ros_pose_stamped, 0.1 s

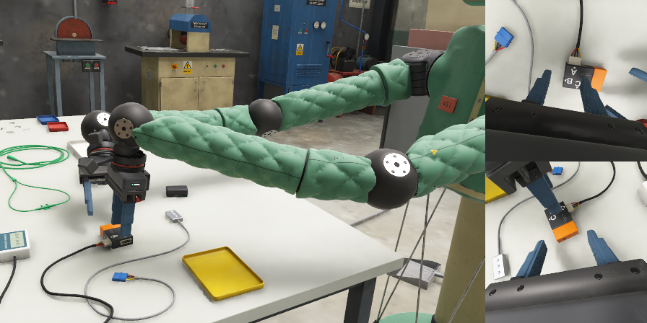R 1089 -69 48, 1 73 -68, 100 -2 0, 67. L 1076 27 51, 12 2 -99, 15 -99 0, 48. Camera 1192 878 477, -38 -87 -31, -92 39 6
right_pose: {position: {x: 1.0894, y: -0.0690, z: 0.0483}, orientation: {x: -0.654, y: -0.642, z: -0.285, w: 0.282}}
right_gripper: {position: 0.0670}
left_pose: {position: {x: 1.0765, y: 0.0273, z: 0.0512}, orientation: {x: -0.995, y: -0.077, z: -0.060, w: 0.006}}
left_gripper: {position: 0.0480}

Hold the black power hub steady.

right_pose: {position: {x: 1.0902, y: -0.0692, z: 0.0487}, orientation: {x: -0.654, y: -0.642, z: -0.285, w: 0.281}}
left_pose: {position: {x: 1.0769, y: 0.0273, z: 0.0506}, orientation: {x: -0.995, y: -0.077, z: -0.062, w: 0.005}}
